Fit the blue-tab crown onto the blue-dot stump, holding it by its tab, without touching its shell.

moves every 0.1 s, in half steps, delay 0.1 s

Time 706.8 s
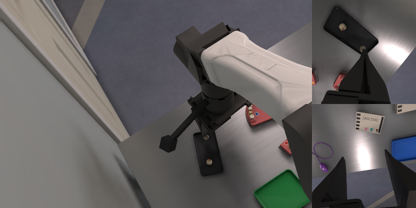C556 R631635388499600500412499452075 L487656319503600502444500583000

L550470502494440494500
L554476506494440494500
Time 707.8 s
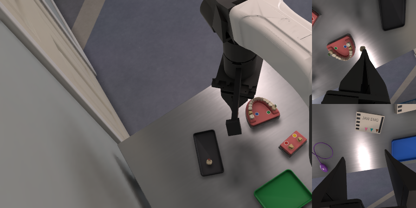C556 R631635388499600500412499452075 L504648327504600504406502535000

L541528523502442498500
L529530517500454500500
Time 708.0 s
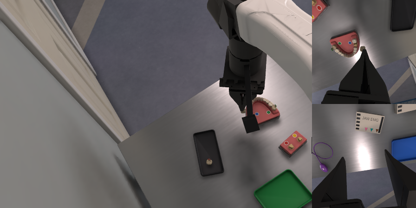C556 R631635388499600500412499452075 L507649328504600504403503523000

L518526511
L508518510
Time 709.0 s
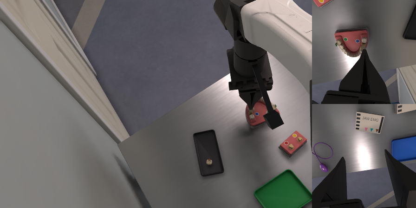C556 R631635388499600500412499452075 L511654330503600505400503503000

L496510498498498500500
L496510500
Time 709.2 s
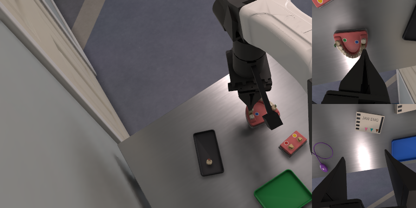C556 R631635388499600500412499452075 L510654330504600504400504502000

L498510500498500500500
hold
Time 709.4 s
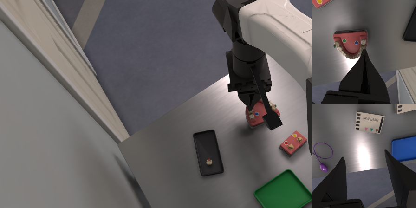C556 R631635388499600500412499452075 L510655329504600504400504502000

L498508502498500500500
L498508502
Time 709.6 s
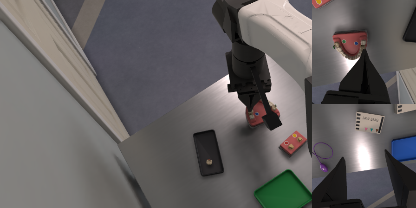C556 R631635388499600500412499452075 L510655329504600503400504502000

L496508502498500500500
L498508502
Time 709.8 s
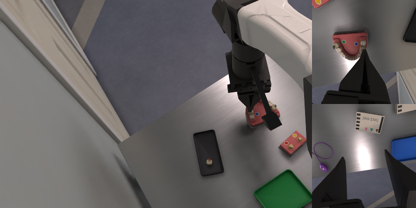C556 R631635388499600500412499452075 L510655329504600503400504502000

hold
hold
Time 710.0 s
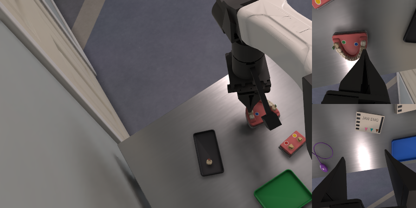C556 R631635388499600500412499452075 L510656329504600502400504502000

hold
L496506500498500500500
L496510500
L498516498496500498500
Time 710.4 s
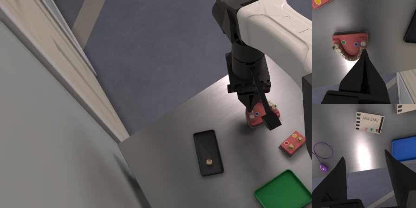C556 R631635388499600500412499452075 L510656329504600502400504502000

L500520496496500498500
L500526494494500498500
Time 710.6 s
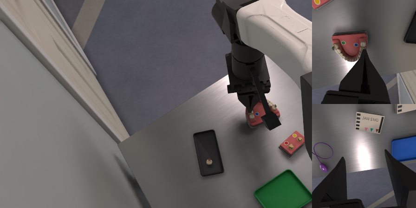C556 R631635388499600500412499452075 L510657329505600501400504502000

L502530492
L502530492494500498500
L502528494
L500514500498500498500
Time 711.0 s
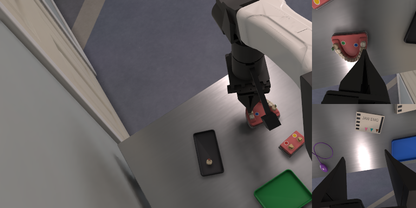C556 R631635388499600500412499452075 L511658329505600500400505502000

L498502502500500500500
L498498502
L498498500500500500500
L498498500
hold
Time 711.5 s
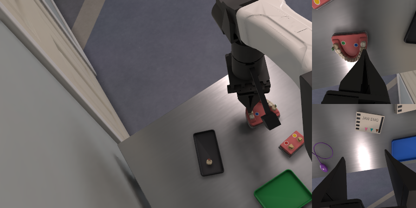C556 R631635388499600500412499452075 L510657329505600501400505502000

hold
L500500500500500500520
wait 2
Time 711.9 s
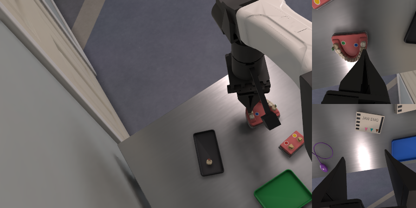C556 R631635388499600500412499452075 L510657329505600501400505502002

hold
L498496500
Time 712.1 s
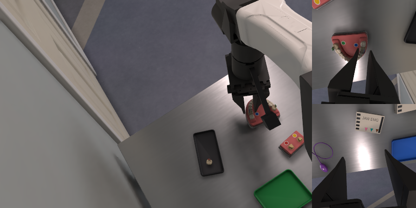C556 R631635388499600500412499452075 L510657329505600501400505504020

L498488500
L498474500
L498460498
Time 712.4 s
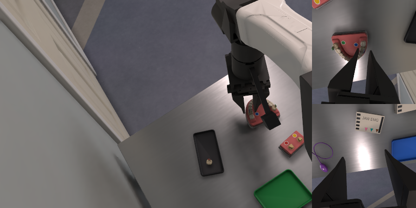C556 R631635388499600500412499452075 L510656330505600501400505502020

L500444494
L502430490
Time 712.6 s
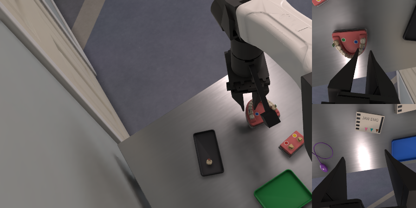C556 R631635388499600500412499452075 L510654330504600502400504502020

L504422488
L506422486
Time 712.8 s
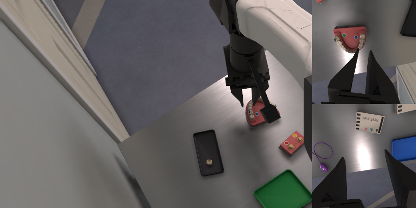C556 R631635388499600500412499452075 L510650331504600503400504502020

L505430482494500498500
L507444480496500498500
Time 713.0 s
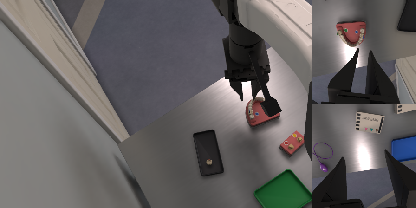C556 R631635388499600500412499452075 L509644332503600505400503502020

L505460480
hold
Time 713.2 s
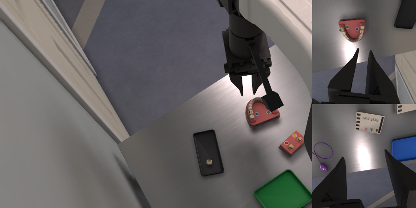C556 R631635388499600500412499452075 L510639331503600504400503502020

L504484490498500500500
hold
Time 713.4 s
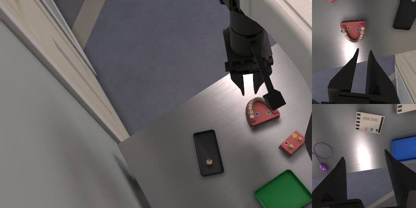C556 R631635388499600500412499452075 L510637330504600504400504502020

hold
hold
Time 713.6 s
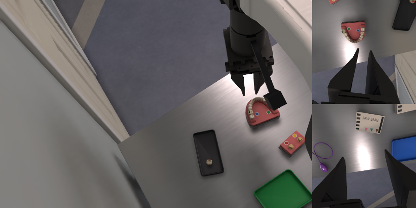C556 R631635388499600500412499452075 L510637330504600503400504502020

L500496496
hold
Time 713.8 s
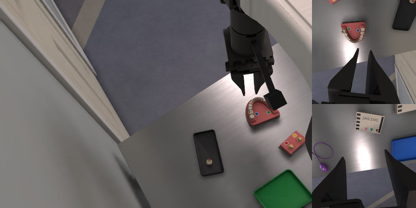C556 R631635388499600500412499452075 L510637330504600503400504502020

hold
hold
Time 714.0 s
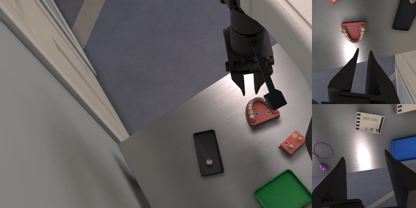C556 R631635388499600500412499452075 L510637330504600503400504502020

hold
hold
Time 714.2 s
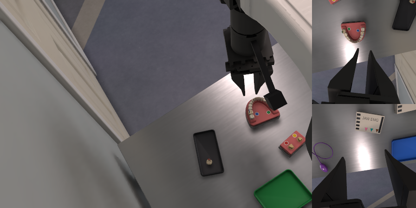C556 R631635388499600500412499452075 L510637330504600503400504502020

hold
hold
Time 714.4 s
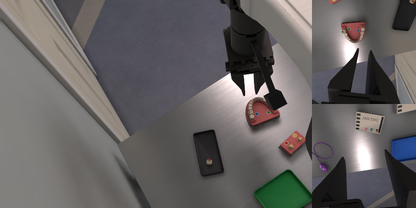C556 R631635388499600500412499452075 L510637330504600503400504502020

done
